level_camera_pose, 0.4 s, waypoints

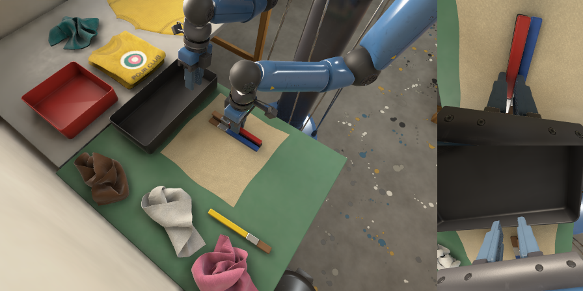R -72 601 541, -12 98 -17, 60 21 77, 26. L 67 673 425, 0 100 0, -61 0 -79, 15. Base. Camera 1503, 1 88 47, 100 -1 0
R482650385488598483560521577026 L517668356500600500439500421015 B500500500

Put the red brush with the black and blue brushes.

L517668356500600500439500421030
